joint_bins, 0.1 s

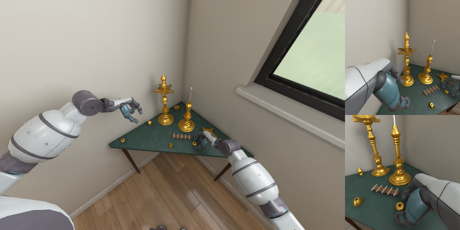R joints 14 31 -23 102 45 -43 28, 584 -120 26, -3 56 -82, 100 6 1, 25, tips 22 26 153, 22 89 155, 9 54 93. L joints 19 56 -11 124 61 -61 40, 567 247 293, -3 -47 -88, -100 8 -1, 26, tips 22 -26 153, 22 -90 155, 9 -55 92. Torso joints 547. Base. Head 6 48. Camera 135 8 804, 67 7 -74, 10 -100 0

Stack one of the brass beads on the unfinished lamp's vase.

128 127 127 127 127 129 128 53 128 128 128 128 128 128 128 128 128 128 128 128 128 128 128 128 56 128 128 128 128 128 128 128 128 128 128 128 128 128 128 128
